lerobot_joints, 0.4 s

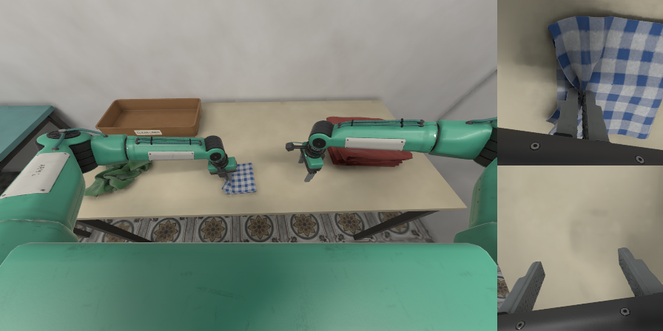R joints 86 49 -111 111 78 -69 -31, 518 -238 893, 0 0 -100, 100 9 0, 85. L joints 72 34 -102 103 71 -64 76, 517 92 831, 1 -16 -99, 5 -99 16, 6. Torso joints 705. Base. Head 0 55. Camera 128 -1 1485, 57 0 -82, 0 -100 0
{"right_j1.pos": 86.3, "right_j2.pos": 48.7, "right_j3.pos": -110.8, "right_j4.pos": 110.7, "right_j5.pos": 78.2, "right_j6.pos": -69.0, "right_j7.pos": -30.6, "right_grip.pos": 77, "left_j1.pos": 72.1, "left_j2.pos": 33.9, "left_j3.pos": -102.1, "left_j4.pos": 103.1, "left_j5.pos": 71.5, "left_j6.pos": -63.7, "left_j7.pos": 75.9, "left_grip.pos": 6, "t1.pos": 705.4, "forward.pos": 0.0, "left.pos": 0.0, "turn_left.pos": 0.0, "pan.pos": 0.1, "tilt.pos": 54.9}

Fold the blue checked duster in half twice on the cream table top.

{"right_j1.pos": 86.2, "right_j2.pos": 48.7, "right_j3.pos": -110.8, "right_j4.pos": 110.6, "right_j5.pos": 78.2, "right_j6.pos": -69.0, "right_j7.pos": -30.7, "right_grip.pos": 77, "left_j1.pos": 71.3, "left_j2.pos": 34.3, "left_j3.pos": -102.0, "left_j4.pos": 102.5, "left_j5.pos": 71.4, "left_j6.pos": -62.6, "left_j7.pos": 74.9, "left_grip.pos": 3, "t1.pos": 705.5, "forward.pos": -0.1, "left.pos": -0.2, "turn_left.pos": 0.0, "pan.pos": 0.1, "tilt.pos": 54.8}
